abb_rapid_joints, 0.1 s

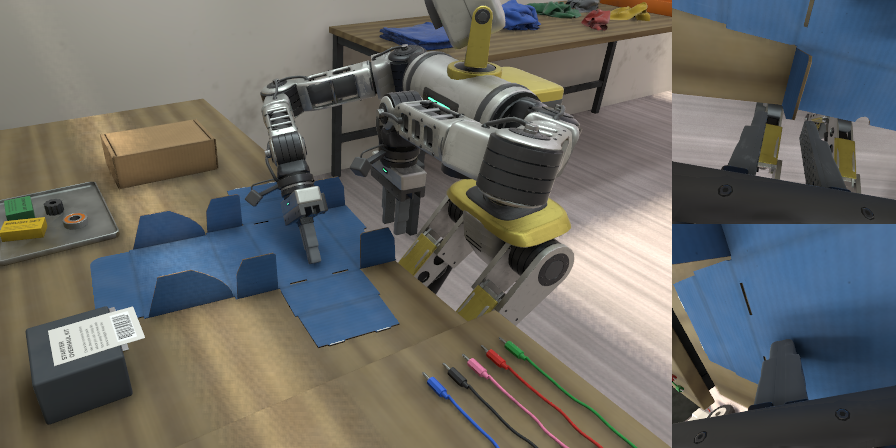R joints 74 26 -85 103 86 -54 73, 402 70 16, 1 62 -78, 0 -78 -62, 0. L joints 107 42 -96 139 103 -84 95, 266 120 87, 0 0 -100, -1 -100 0, 33. Torso joints 278. Base. Camera 731 882 607, -36 -78 -51, -91 41 1
T_ROB_R: MoveAbsJ [73.9,26.1,-84.9,103.4,85.5,-53.8,73.3], vmax, fine, tool0;
T_ROB_R: g_MoveTo 0.0;
T_ROB_L: MoveAbsJ [107.4,42.1,-96.0,138.6,103.1,-84.3,94.7], vmax, fine, tool0;
T_ROB_L: g_MoveTo 32.5;
Set_torso [278.2];
Set_base [0.0,0.0,0.0];

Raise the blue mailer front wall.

T_ROB_R: MoveAbsJ [73.4,25.6,-85.6,102.7,84.9,-53.8,73.3], vmax, fine, tool0;
T_ROB_R: g_MoveTo 0.2;
T_ROB_L: MoveAbsJ [104.6,42.7,-98.6,139.2,98.3,-83.0,94.8], vmax, fine, tool0;
T_ROB_L: g_MoveTo 26.0;
